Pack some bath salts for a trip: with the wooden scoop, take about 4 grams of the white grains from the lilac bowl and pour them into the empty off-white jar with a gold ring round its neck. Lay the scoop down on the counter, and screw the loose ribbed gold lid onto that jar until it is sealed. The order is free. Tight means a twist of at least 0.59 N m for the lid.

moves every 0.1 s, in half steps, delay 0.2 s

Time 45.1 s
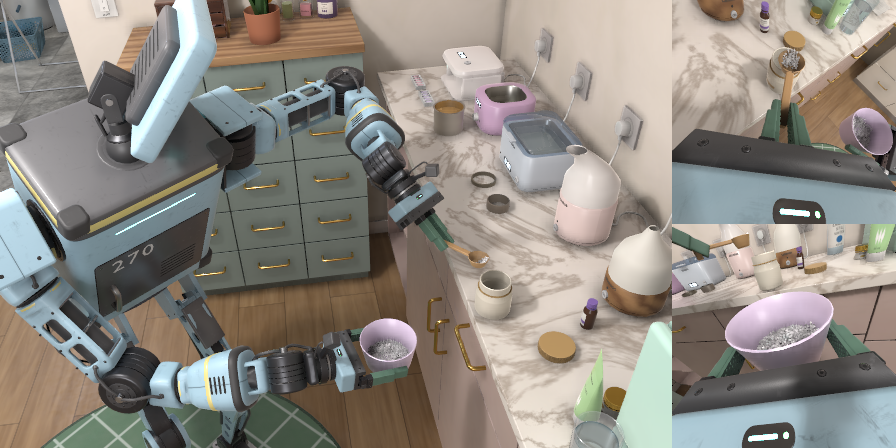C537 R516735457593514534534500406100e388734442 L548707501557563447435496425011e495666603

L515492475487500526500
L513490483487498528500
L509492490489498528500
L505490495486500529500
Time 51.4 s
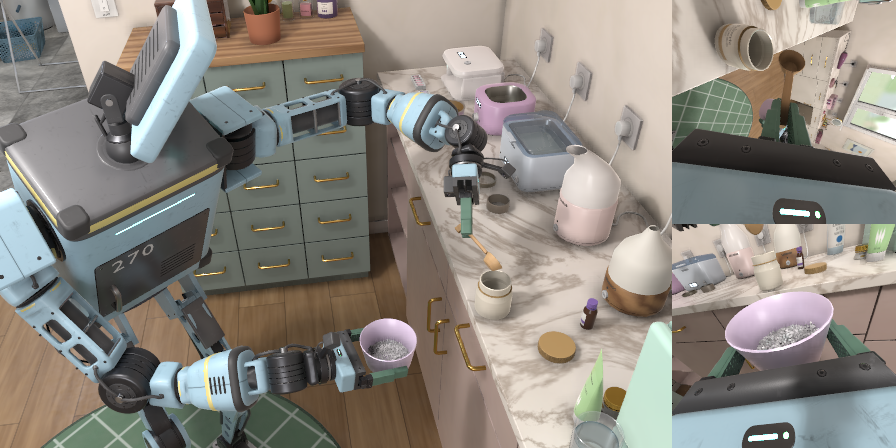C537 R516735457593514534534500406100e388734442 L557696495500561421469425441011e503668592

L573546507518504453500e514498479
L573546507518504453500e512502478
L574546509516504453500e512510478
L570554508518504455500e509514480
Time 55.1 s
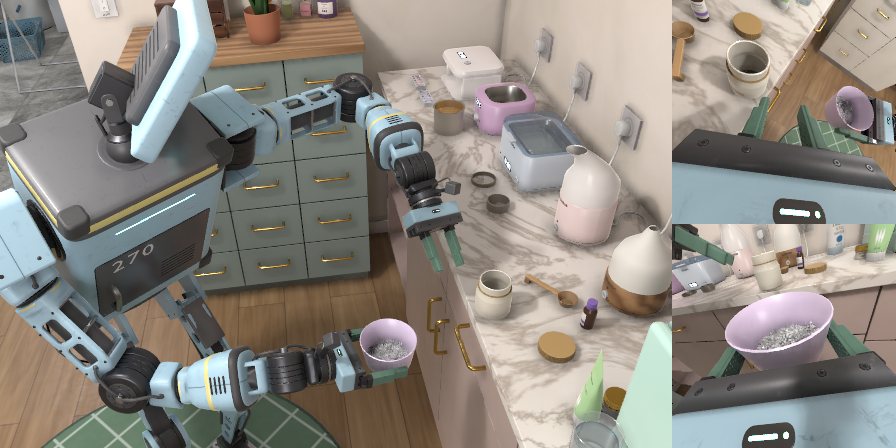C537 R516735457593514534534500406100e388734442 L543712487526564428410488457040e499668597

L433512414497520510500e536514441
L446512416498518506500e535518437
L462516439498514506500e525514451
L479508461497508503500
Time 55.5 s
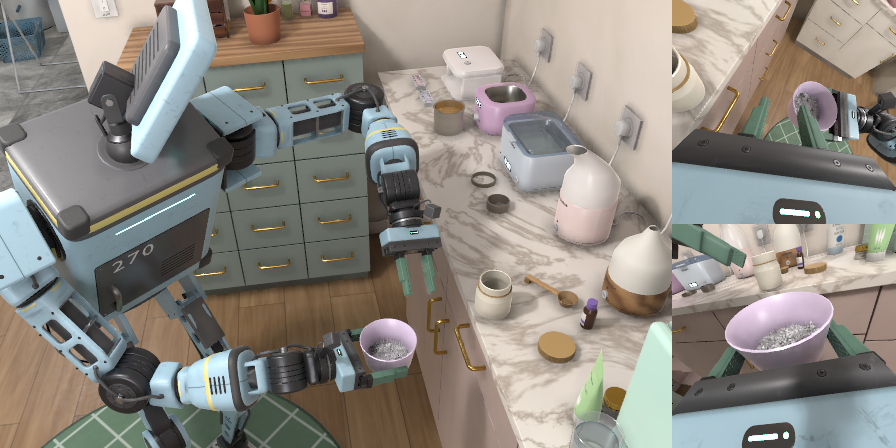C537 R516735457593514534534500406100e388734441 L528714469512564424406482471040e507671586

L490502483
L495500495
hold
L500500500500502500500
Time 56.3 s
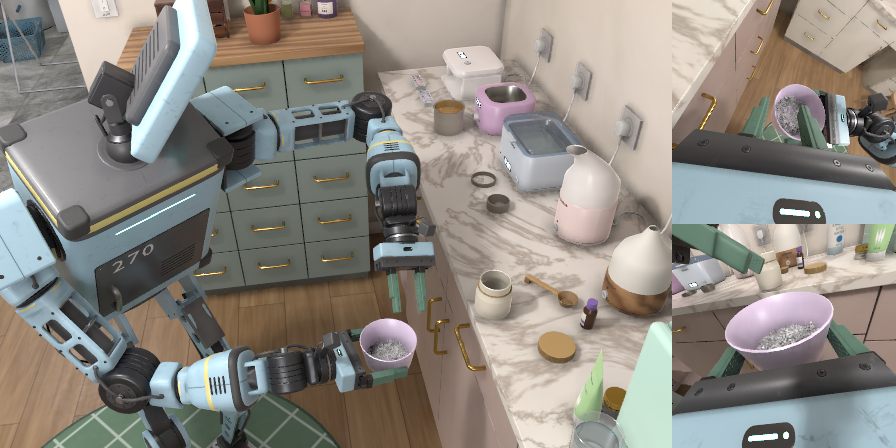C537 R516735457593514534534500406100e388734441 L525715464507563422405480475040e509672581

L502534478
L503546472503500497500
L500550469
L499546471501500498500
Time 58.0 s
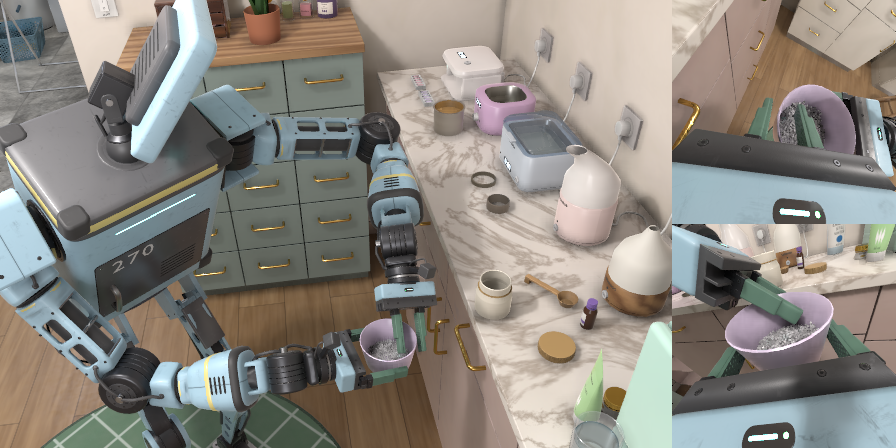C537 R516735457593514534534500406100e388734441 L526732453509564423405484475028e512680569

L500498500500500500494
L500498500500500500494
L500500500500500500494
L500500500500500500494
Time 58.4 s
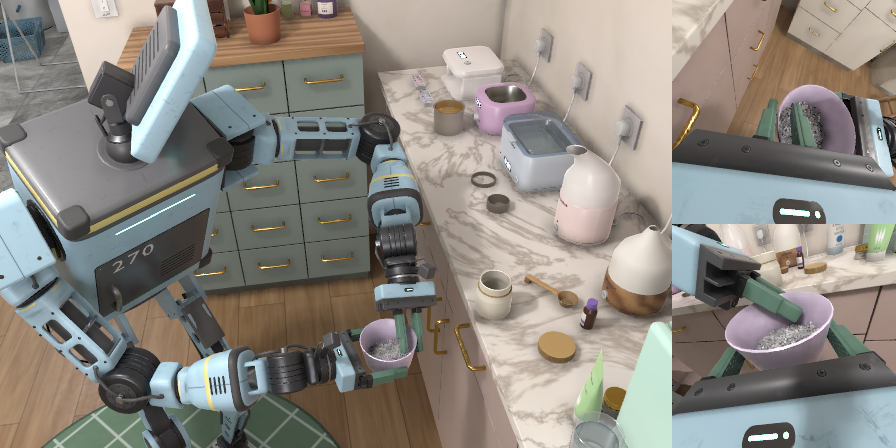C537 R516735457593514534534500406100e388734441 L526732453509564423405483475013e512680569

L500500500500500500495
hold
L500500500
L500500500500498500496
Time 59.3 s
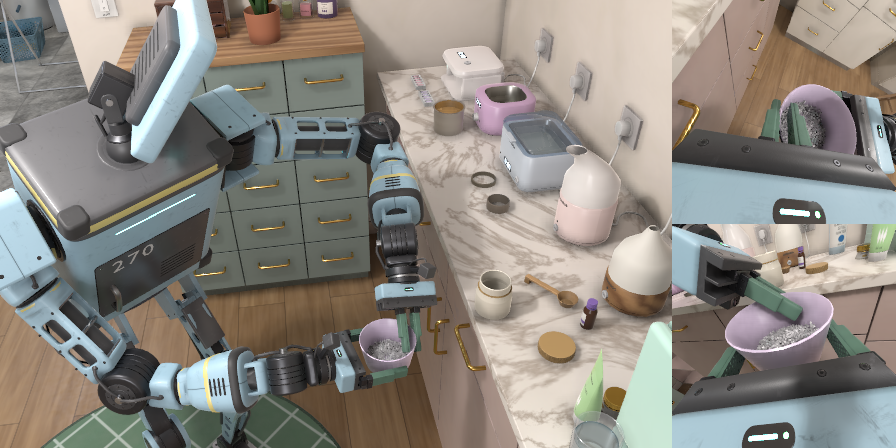C537 R516735457593514535535500406103e388734441 L526732453508564423404484477011e512680569

hold
hold
L503496503
L515492506499498502500e501488504
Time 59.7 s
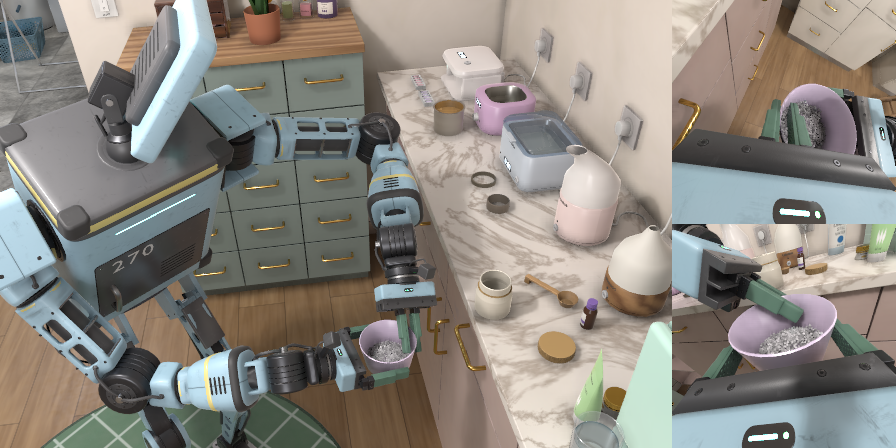C537 R516735457593514534534500406110e388734441 L526732453509564424404484475011e512681569

L530486512
L539482518499498502500
L542482528
L541478540498494499500
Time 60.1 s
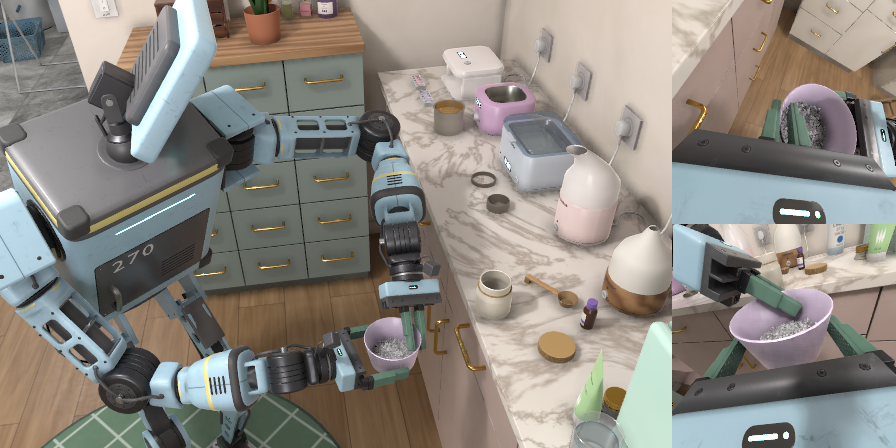C537 R516735457593514534534500406110e388734441 L532730455510564424405483474011e512678571

L539476556498492499500
L536476569499492502500
L533478579499490502500
L533476581499490502500
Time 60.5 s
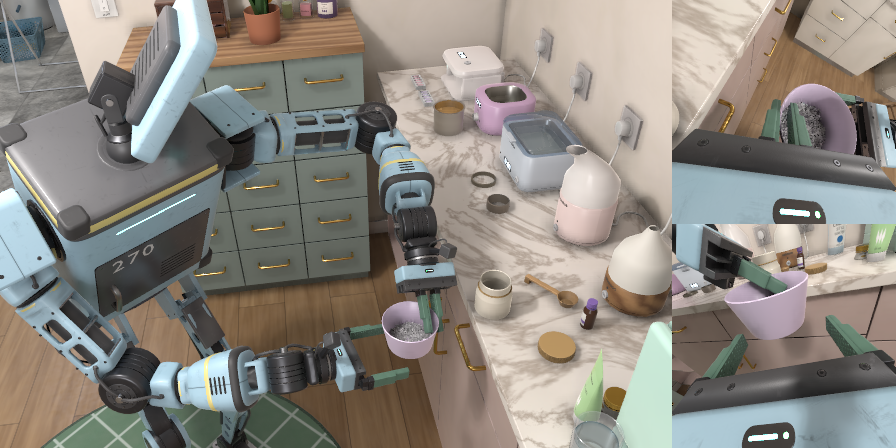C537 R516735457593514534534500406110e388734441 L539726465513563424406483470011e509675580

L533476581499490502500
L537480580499490502500
L541484579499490502500
L549488575499490502500
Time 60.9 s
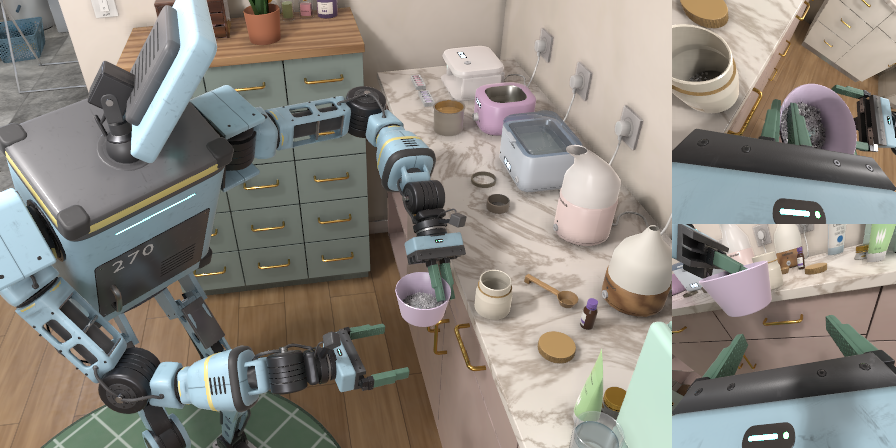C537 R516735457593514534534500406110e388734441 L546721483518563425409482463011e503671593

L556492572499490502500
L559494569499490502500
L561498568500490500500
L563498566498490499500
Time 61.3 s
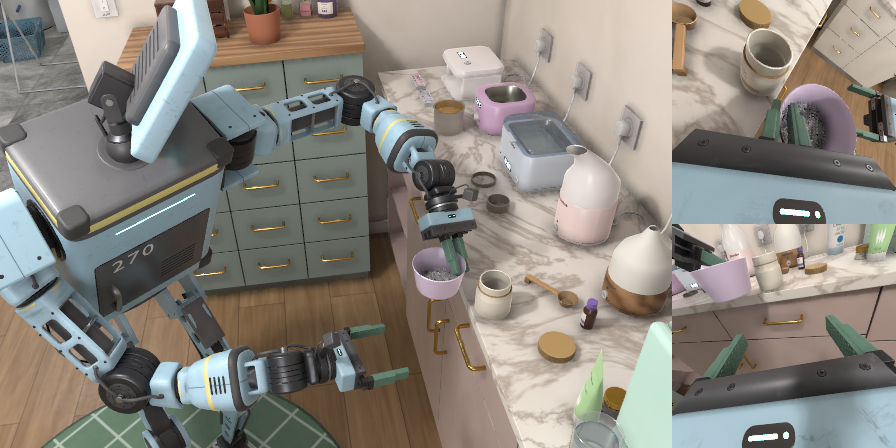C537 R516735457593514534534500406110e388734441 L559719501523563426412481456011e498668599

L566500563498490501500
L570502557499490502500
L574506548499490502500
L578508541499490502500
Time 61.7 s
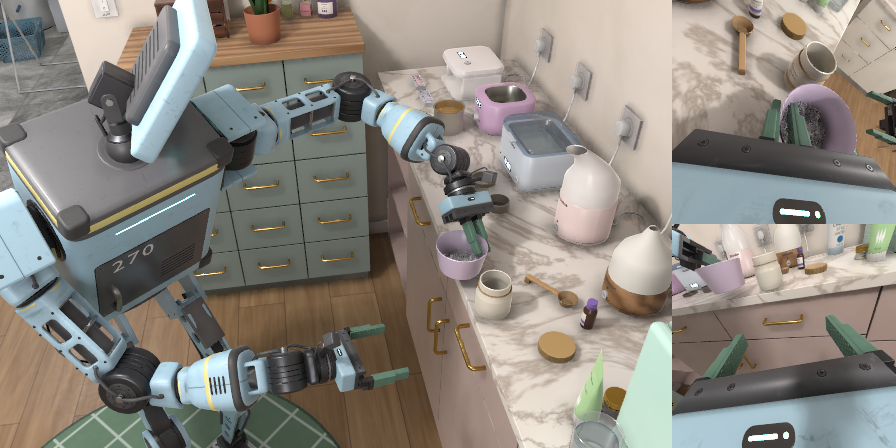C537 R516735457593514534534500406110e388734441 L571719513528563427415481451011e498668599

L580510535500492500500e526512463
L571514531500492500500e527510460
L557516521
L536522513500496500500
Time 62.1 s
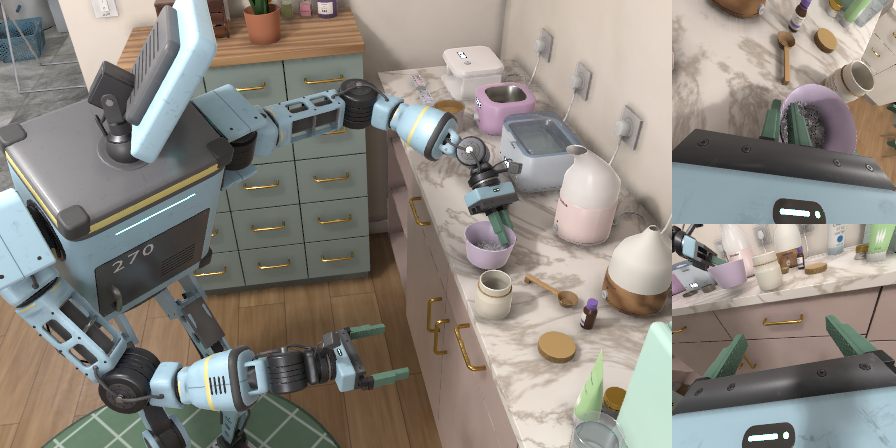C537 R516735457593514534534500406110e388734441 L588721522532563429418480446011e503671592

L519522507
L507516504
hold
L500506500
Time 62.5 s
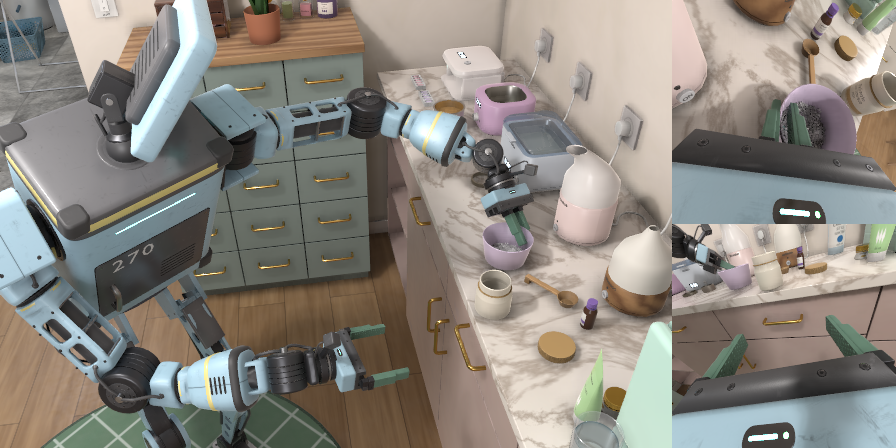C537 R516735457593514534534500406110e388734441 L595725525534562430420481444011e506674587

hold
hold
hold
L498504499
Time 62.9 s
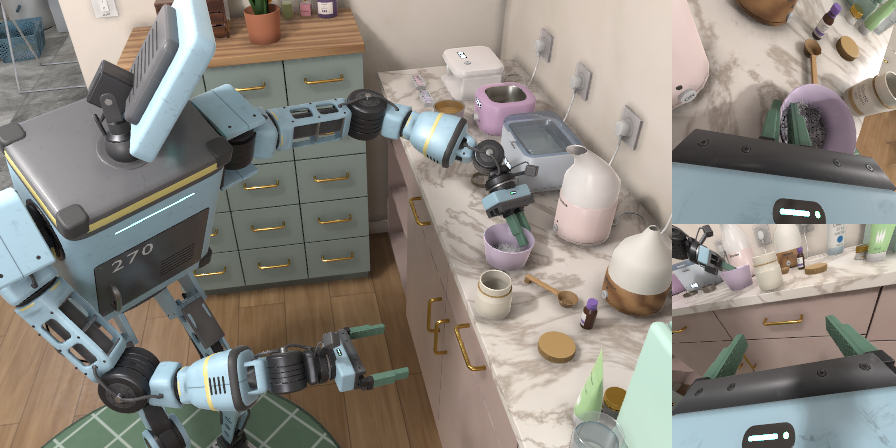C537 R516735457593514534534500406110e388734441 L595725525534563430420481444011e506674587

L498502499499500502529
L500500500
hold
hold
L498498499
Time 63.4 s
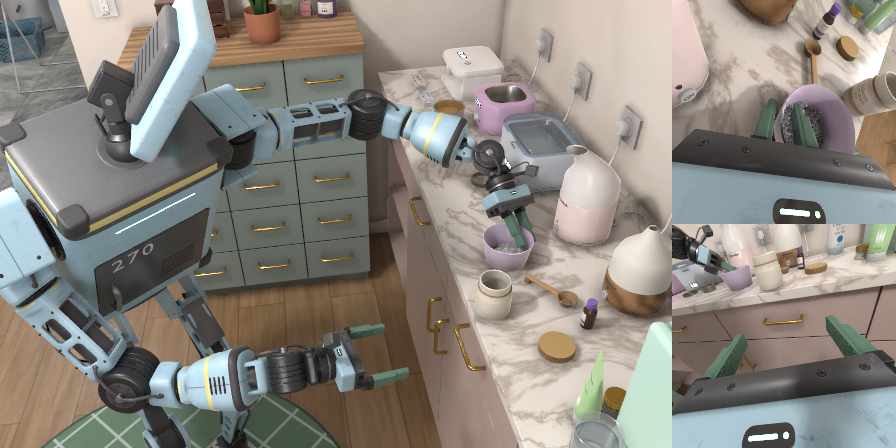C537 R516735457593514534534500406110e388734441 L595725525534563430420480444040e506674587

L497492503
L495482511
R496494499 L491464520
R492486498501496498500 L488450522502500499540
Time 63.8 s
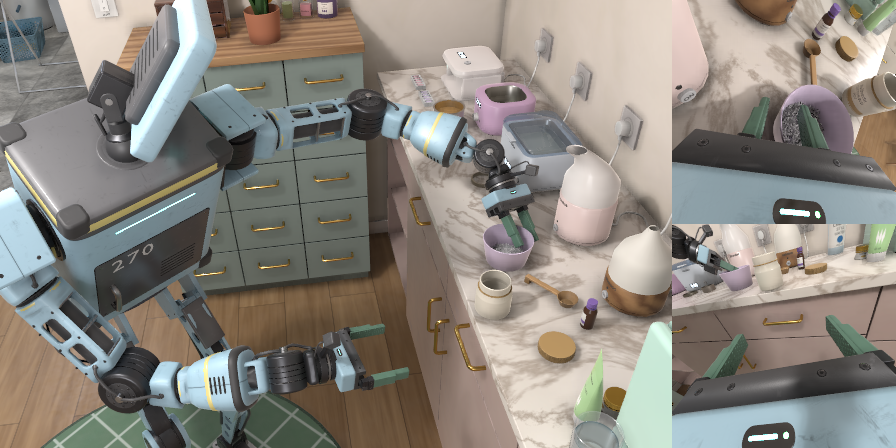C537 R516735457593514534534500406110e388734441 L595724525533563430420480444040e505673588

R487474495501492498500 L489448503502496499540
R483462494501490498500 L490454477504492501540
R481458493501490498500 L493466440508486502534
R481456493501490498500 L498472413510480501500
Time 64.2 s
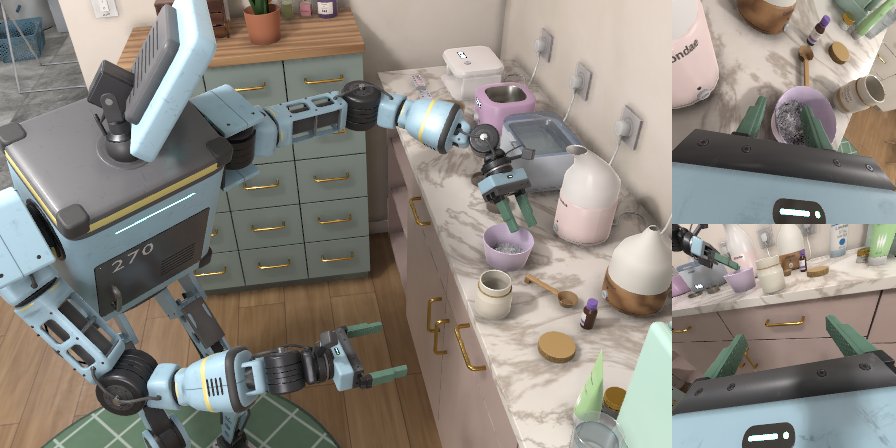C537 R514730456592513537538500407110e387734438 L592715527535564431421481442063e502669593

R481454493501488498500 L498476396510478501500
R479454493501488498500 L499476394510478501500
R479454493501488498500 L499480392510476501500
R483458494502490499500 L501482395510476501500
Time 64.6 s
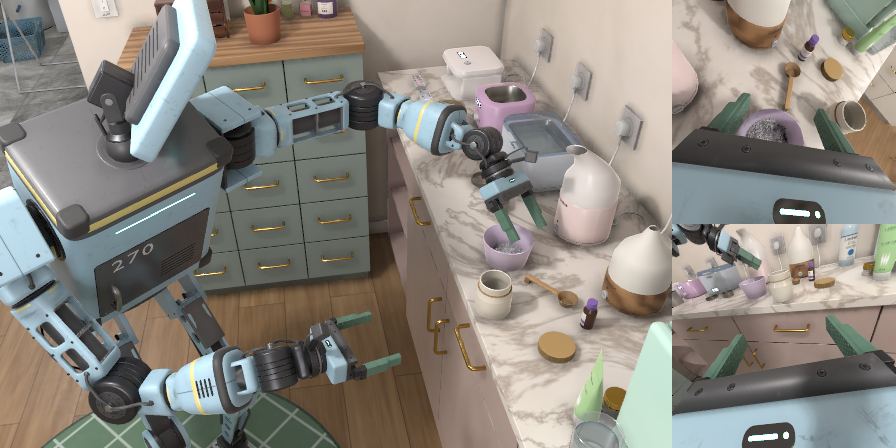C537 R510721455589512545545500411110e386733432 L592709508544568442430485430090e507668585

R487470495502492499500 L501496395510476501500e531488411
R492482498 L500512397512476501500
R496492499500498500500 L500526399513476499500
L499536401510476501500
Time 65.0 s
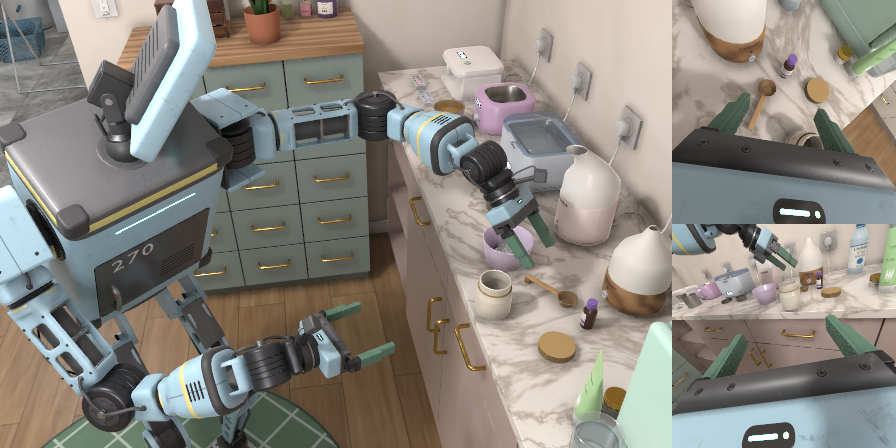C537 R506713454586510551551500414110e386731429 L592707482553573457445491417090e514666565

R500500500 L499542402510478501500
L499540409510480501500
L499532434506484500500
L498520460504490499500
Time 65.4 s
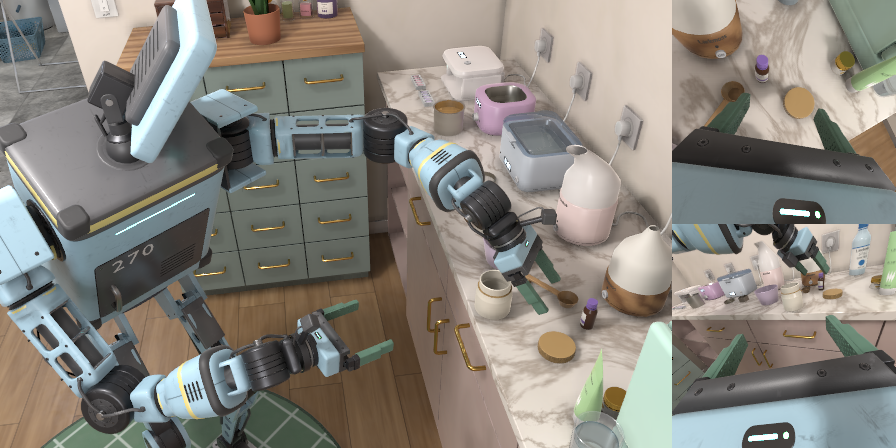C537 R506713454585510551551500414110e386731428 L592713464558576471458497409090e516668539

L500508485
L500502494500498500500
hold
R500500500
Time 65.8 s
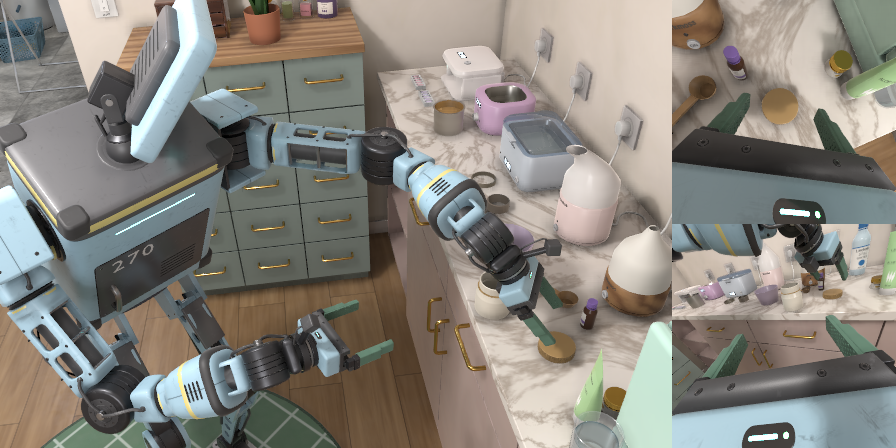C537 R506713454585510551551500414110e386731428 L592717456560576477464500407090e515669531

hold
hold
L502508499
L507518498
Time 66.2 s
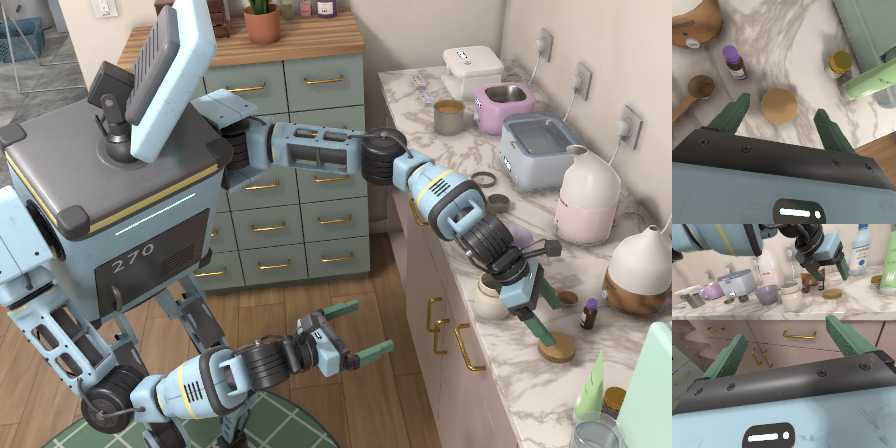C537 R506713454585510551551500414110e386731428 L592717456560576477464500407090e515669531

L511532497
L516542496
L516544496
L516540496
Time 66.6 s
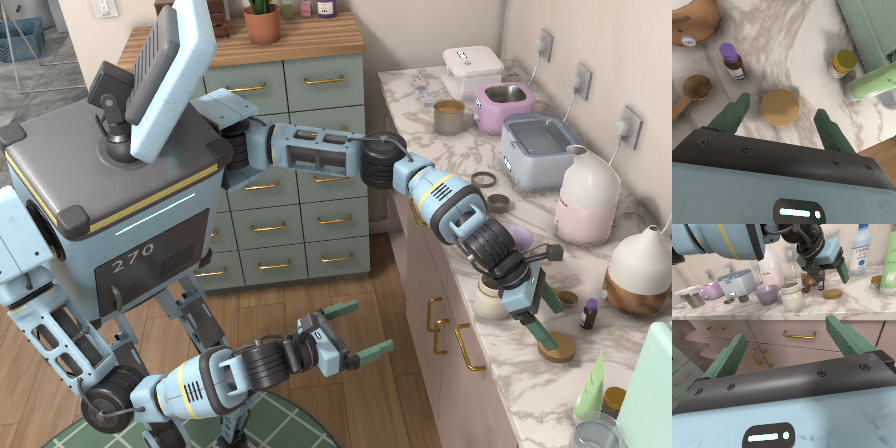C537 R506713454585510551551500414110e386731428 L594722455560577477464500407090e514673528

L511532497
L509526498
L507516498
L504510499
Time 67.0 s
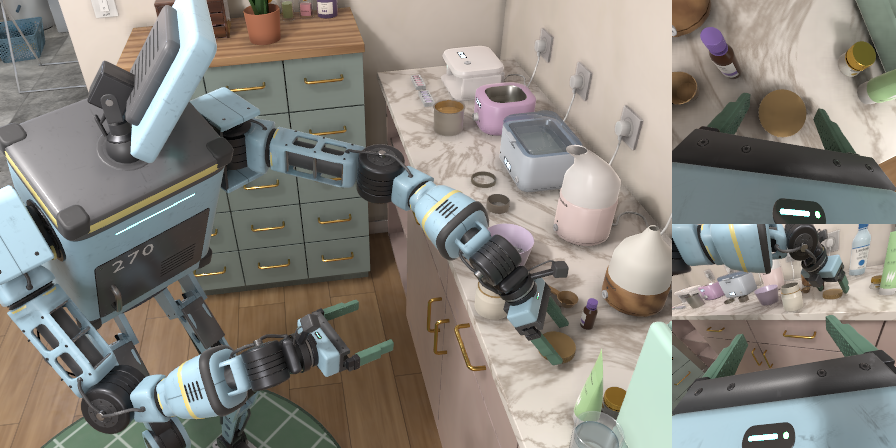C537 R506713453585510551551500414110e386731428 L597730455560577477464500407090e512677523

L502506499
hold
L500502500
hold
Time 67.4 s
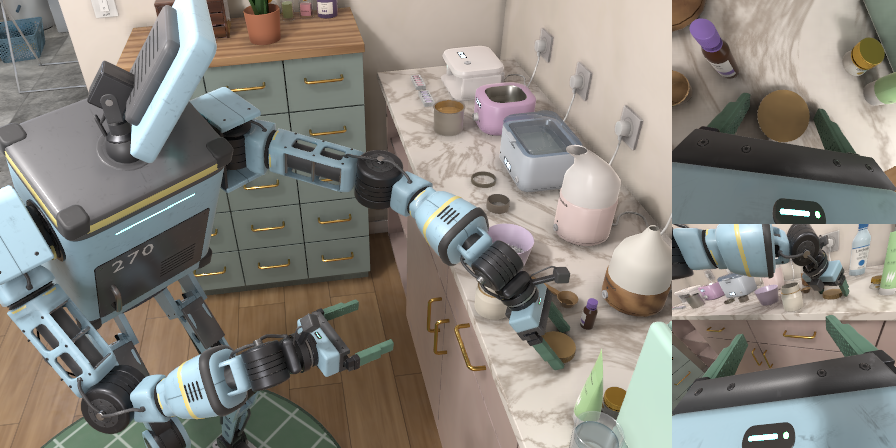C537 R506712454585510551551500414110e386731428 L597732455560576477464500407090e511678521

hold
L500502500499500502494
hold
L500502500500500500494
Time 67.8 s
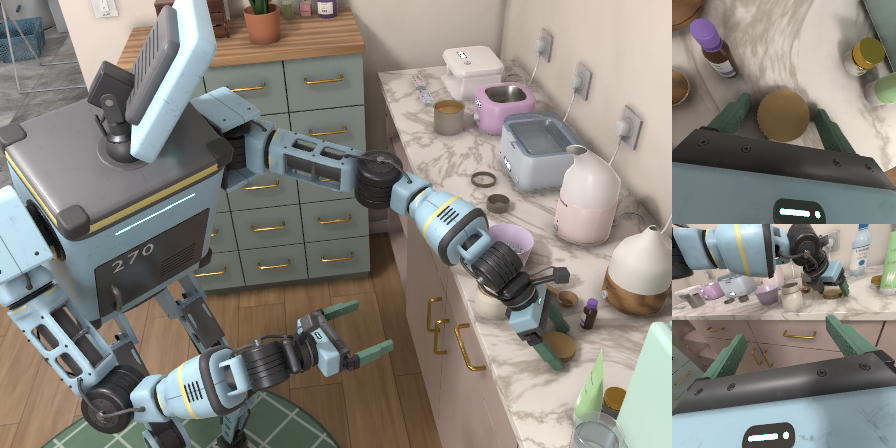C537 R506713454585510551551500414110e386731428 L597732454560576477464500407090e511678521

L499502498500500500494
hold
L499500496498502501494
hold
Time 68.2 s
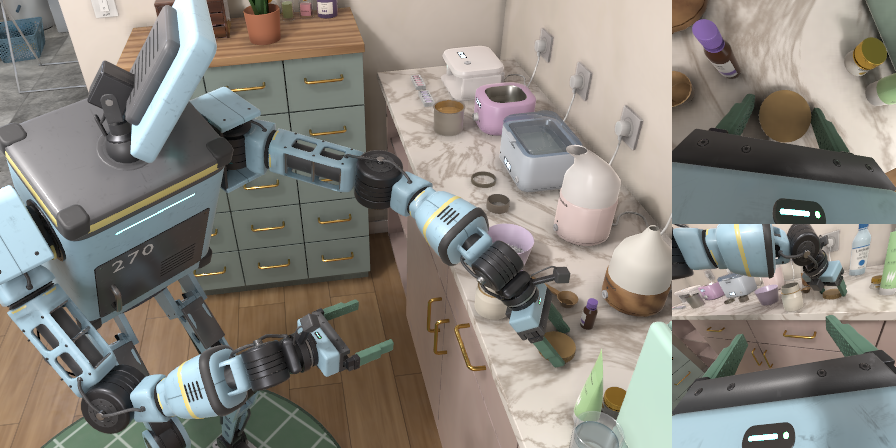C537 R506713454585510551551500414110e386731428 L598732455560577478465501407078e511678521

L501502498500500500494
hold
L500502500500500500494
hold
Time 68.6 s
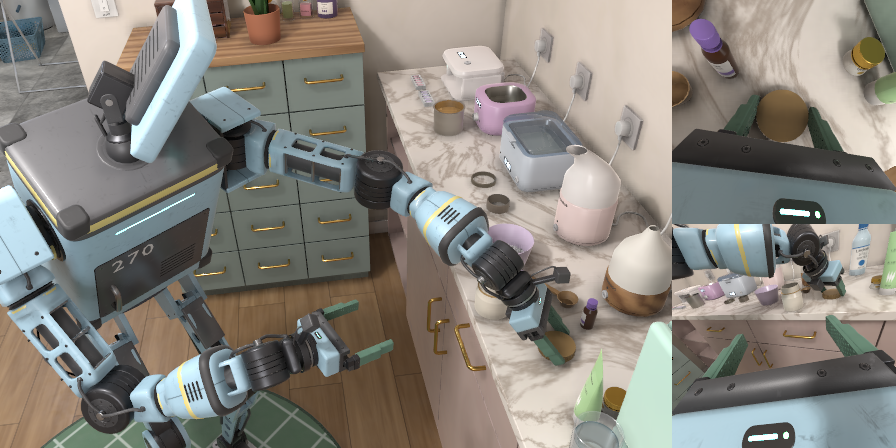C537 R506712454585510551551500414110e386731428 L597732454560577477464500407067e511678521

L500502500500500500494
L500500500
L499492502
L499480502500498500500
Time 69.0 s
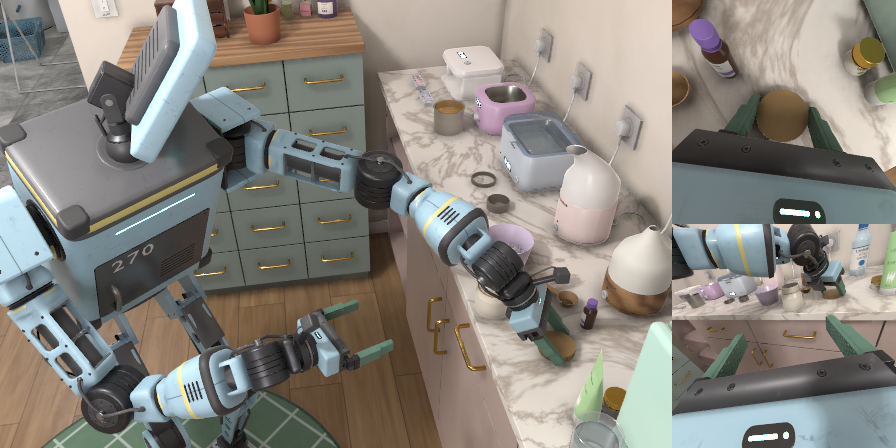C537 R506712454585510551551500414110e386731428 L597732454560577477464500407066e511678521

L497462505500494500500
L487448509500490500500
L475442518500482500500
L461446529500472500500e515458539
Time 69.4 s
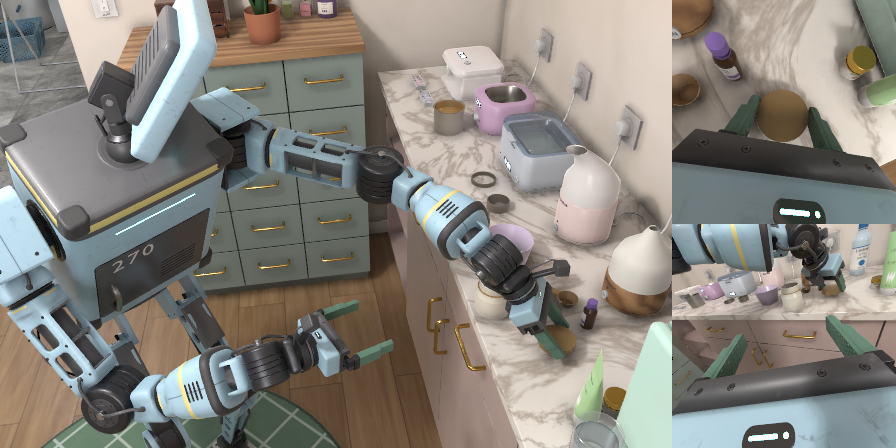C537 R506712453585510551551500414110e386731428 L596724455561576479468500405066e513674525

L449450536502466501500
L442452541502462501500
L439456542502460501500
L437466544502460501500
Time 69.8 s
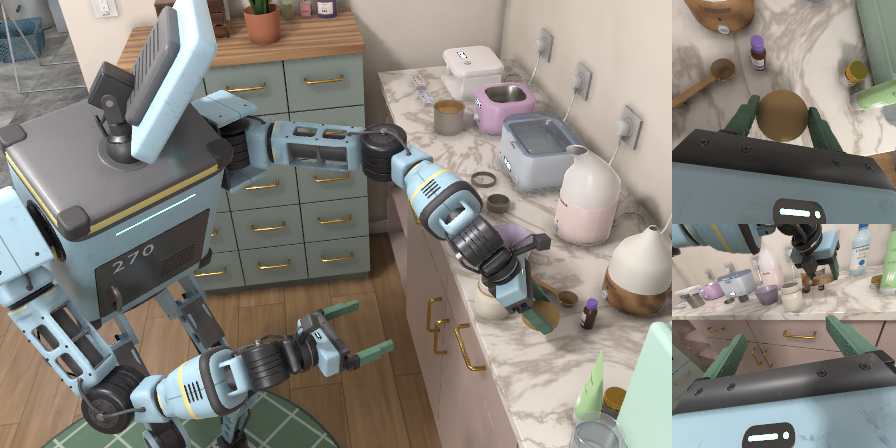C537 R506712453585510551551500414110e386731428 L584712464565576497495500400066e515666534

L432478546501458502500
L430488548499458502500
L430498548500460500500
L435502545502462501500
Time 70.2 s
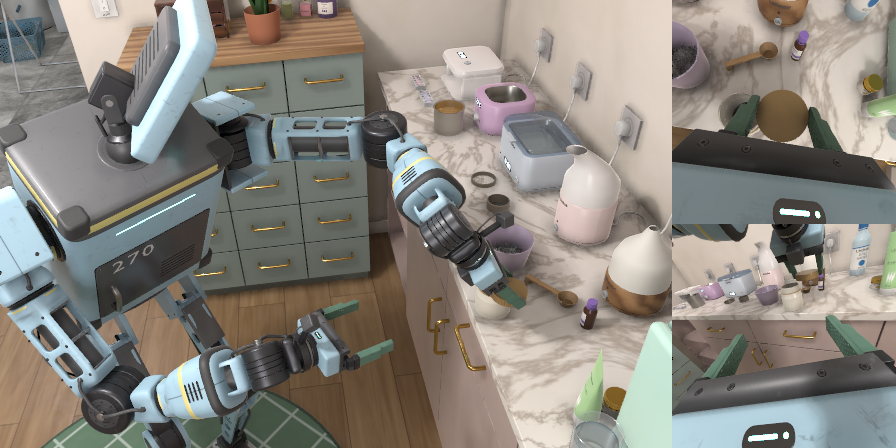C537 R506712453585510551551500414110e386731428 L569708473563576515524499403066e516662538

L452504533501472502500
L468502519501482502500
L483502510
hold
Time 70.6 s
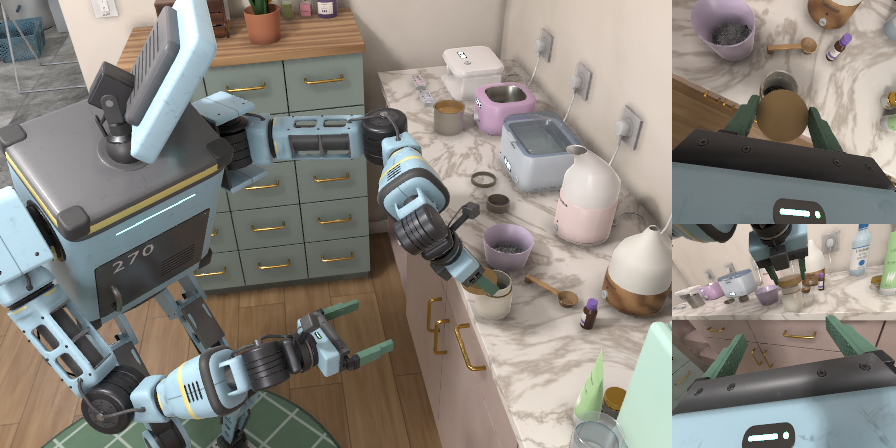C537 R506713453585510551551500414110e386731428 L561708479559576526541500409066e516663540

hold
L500502500
hold
hold
L508500502
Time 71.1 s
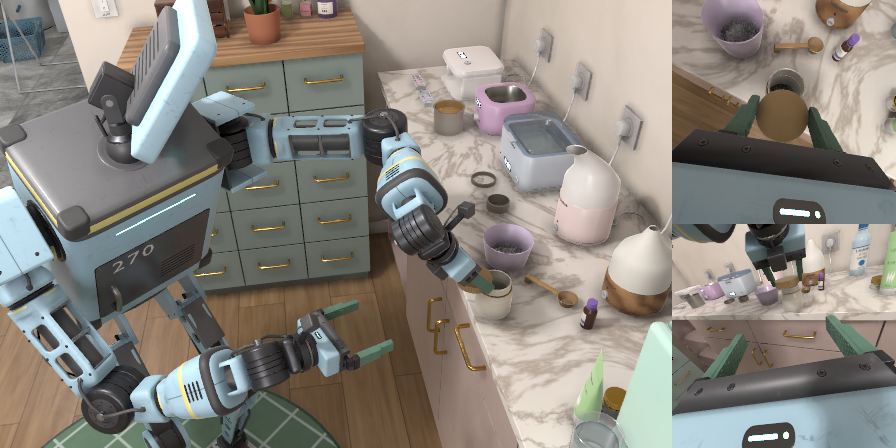C537 R506713453585510551551500414110e386731428 L560708480558576527542500409066e516663540

L517502506
L532504512
L545504518e500494506
L544508520
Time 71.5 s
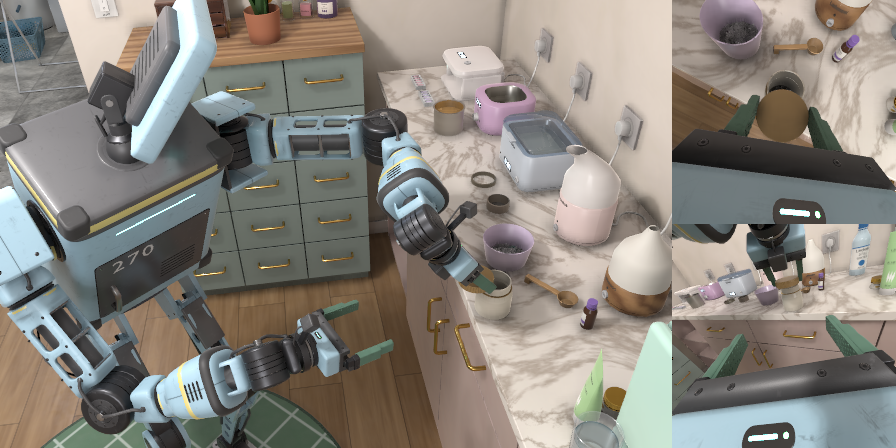C537 R506713453585510551551500414110e386731428 L562709481558577527542501409066e516663541

L537508516
L524510510
L511506505
L504504501
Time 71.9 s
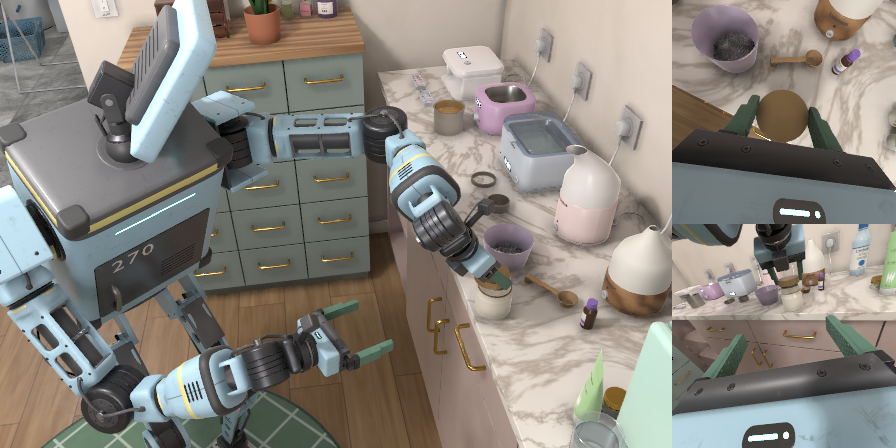C537 R506713454585510551551500414110e386731428 L571710484558577527542501409066e516663542

hold
hold
hold
hold
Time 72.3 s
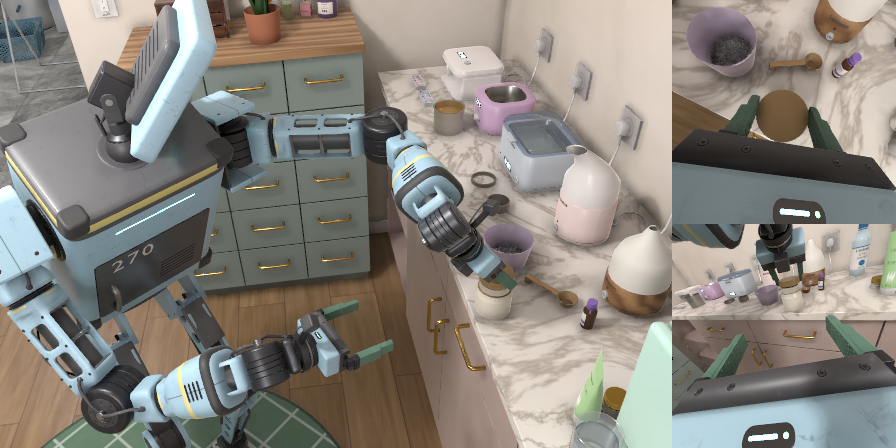C537 R506713454585510551551500414110e386731428 L572711485558576527542501409066e516663542

L500502500
L500508500
L500514500
L500514500
L500512500
L500510500
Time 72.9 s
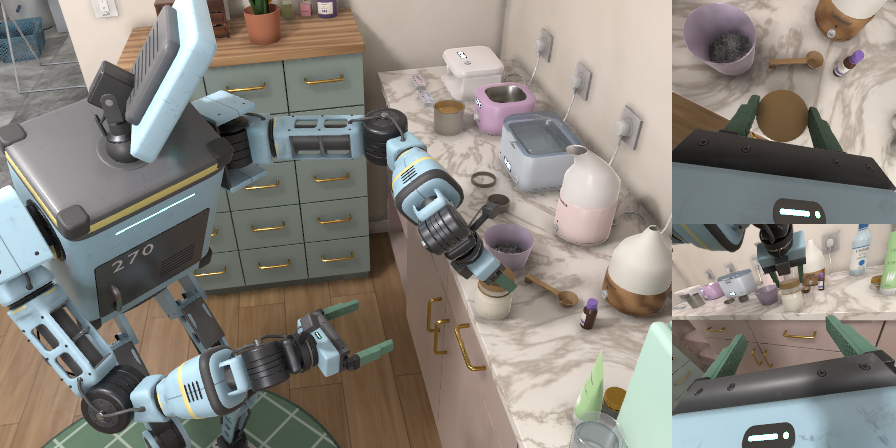C537 R506713454585510551551500414110e386731428 L572713485558576527542500409066e516664542

hold
L500502500
hold
hold
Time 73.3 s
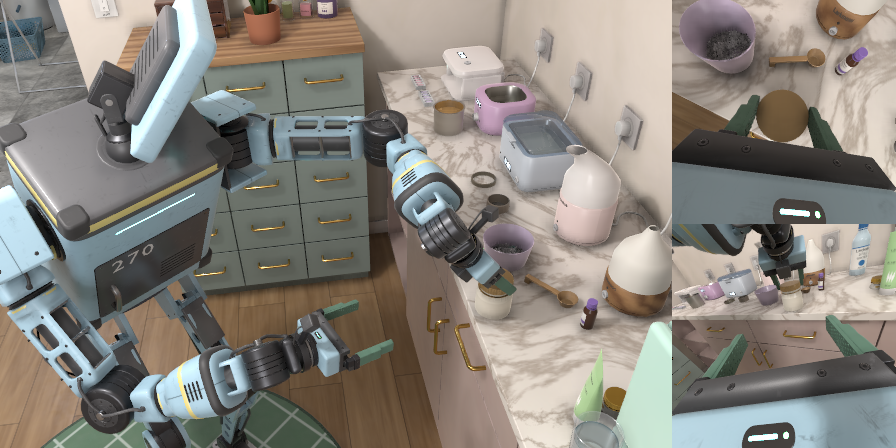C537 R506712454585510551551500414110e386731428 L572714485559576527542500409066e516665542

hold
L500502500500498500524
hold
L500500500500500500500
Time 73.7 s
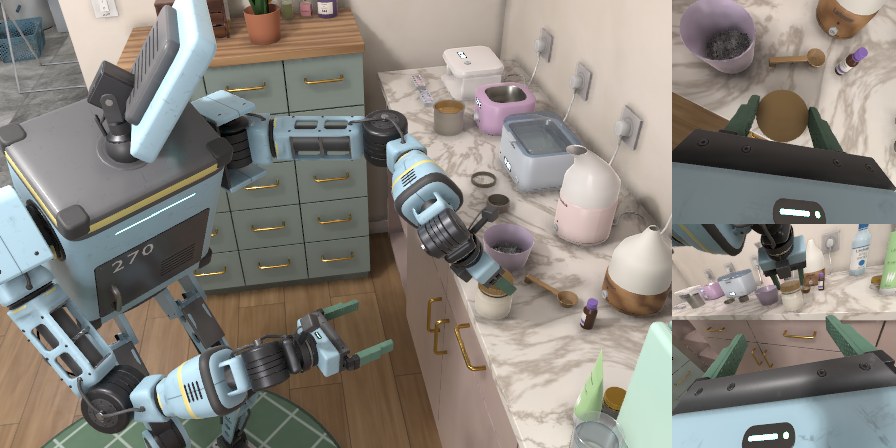C537 R506713454585510551551500414110e386731428 L572714485558576527542500409074e516665542

hold
L499500502499498502500
L500500500497492503500
L498502499494482509500
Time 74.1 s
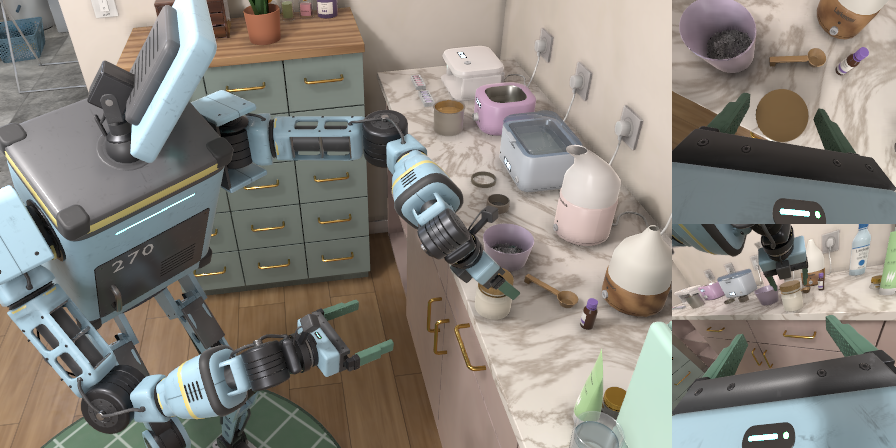C537 R506712454585510551551500414110e386731428 L572715485558577528543500410090e516665542

L498502501490470516500
L498502501487460519500
L496502501487458519500
L496502501485458519500
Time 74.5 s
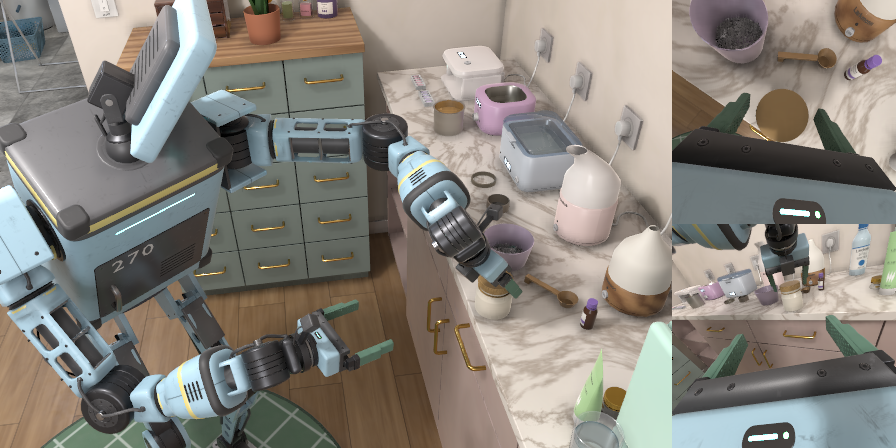C537 R506713454585510551551500414110e386731428 L571715485541585533564499423090e516666537

L496502499481456516500
L496502499481456516500
L496502499480458513500
L498500499479458511500
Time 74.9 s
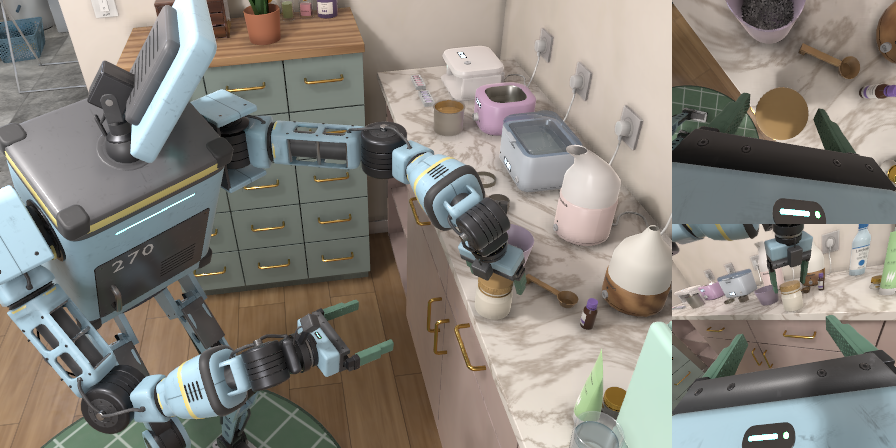C537 R506713454585510551551500414110e386731428 L570715485521593531583500444090e515666531

L499500498479458511500
L499500498477456509500
L499502498476456506500
L499500498476458504500
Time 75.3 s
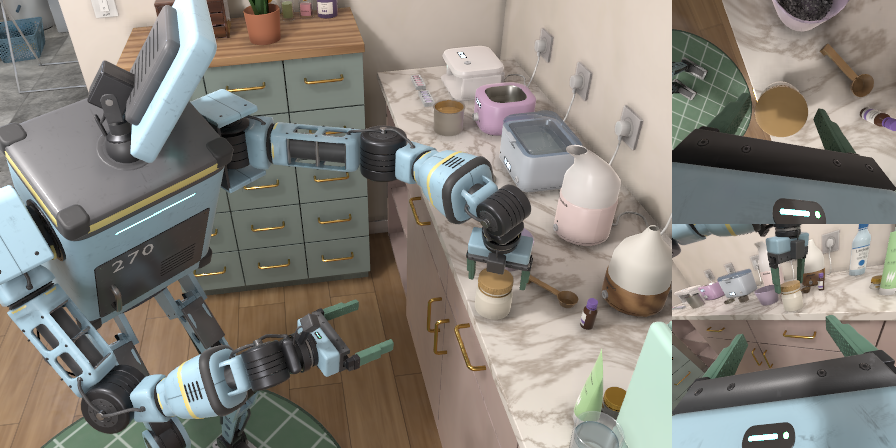C537 R506713453585510551551500414110e386731428 L570716485505598518597499478090e514667530

L499500498476460504500
L499500496481466501500
L500500500487476501500
L501500498492488500500
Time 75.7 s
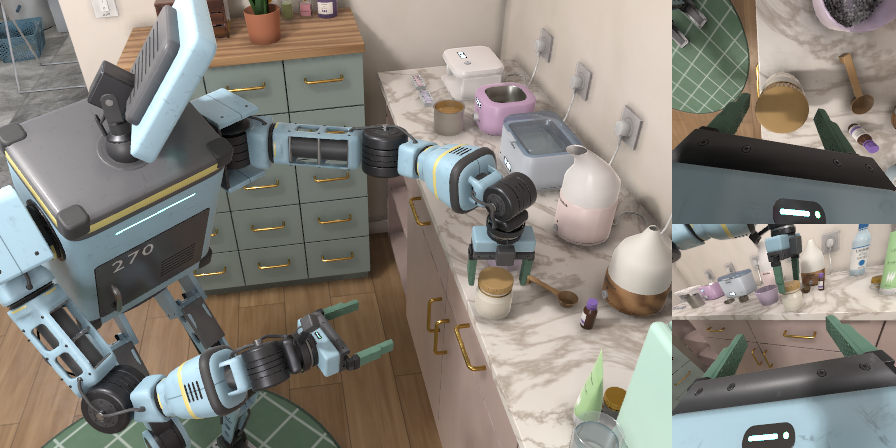C537 R506713454585510551551500414110e386731428 L569716484500600503600500505090e515669536

hold
hold
L500500500500500500500
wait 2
L498500499
L496502499500500500493
hold
